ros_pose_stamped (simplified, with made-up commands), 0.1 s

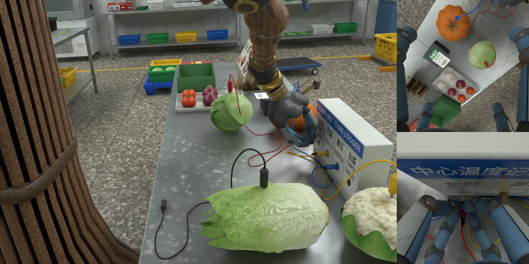R 748 122 74, 53 4 -85, -55 -75 -38, 13, tips 0 -15 176, 13 0 175, 3 17 177, -17 -3 177. L 665 385 456, 0 0 -100, 0 -100 0, 195, tips 0 110 179, 110 0 179, 0 -110 179, -110 0 179. Camera 478 -913 571, -7 91 -41, 100 5 -5
right_pose: {position: {x: 0.7475, y: 0.1224, z: 0.0745}, orientation: {x: -0.900, y: 0.338, z: -0.251, w: 0.115}}
right_gripper: {position: 0.0126}
right_thumb: {thumb_x: 0.0000, thumb_y: -0.0147, thumb_z: 0.1765}
right_index: {index_x: 0.0131, index_y: 0.0002, index_z: 0.1752}
right_middle: {middle_x: 0.0028, middle_y: 0.0174, middle_z: 0.1768}
right_ring: {ring_x: -0.0172, ring_y: -0.0029, ring_z: 0.1767}
left_pose: {position: {x: 0.6649, y: 0.3850, z: 0.4562}, orientation: {x: 1.000, y: 0.000, z: -0.001, w: 0.001}}
left_gripper: {position: 0.1954}
left_thumb: {thumb_x: 0.0000, thumb_y: 0.1097, thumb_z: 0.1788}
left_index: {index_x: 0.1098, index_y: 0.0000, index_z: 0.1788}
left_middle: {middle_x: 0.0000, middle_y: -0.1097, middle_z: 0.1789}
left_ring: {ring_x: -0.1098, ring_y: 0.0000, ring_z: 0.1788}

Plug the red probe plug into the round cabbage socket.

right_pose: {position: {x: 0.7516, y: 0.1235, z: 0.0743}, orientation: {x: -0.900, y: 0.338, z: -0.249, w: 0.114}}
right_gripper: {position: 0.0095}
right_thumb: {thumb_x: 0.0000, thumb_y: -0.0148, thumb_z: 0.1767}
right_index: {index_x: 0.0132, index_y: 0.0002, index_z: 0.1756}
right_middle: {middle_x: 0.0002, middle_y: 0.0144, middle_z: 0.1753}
right_ring: {ring_x: -0.0139, ring_y: -0.0003, ring_z: 0.1752}
left_pose: {position: {x: 0.6651, y: 0.3849, z: 0.4561}, orientation: {x: 1.000, y: 0.000, z: -0.002, w: 0.001}}
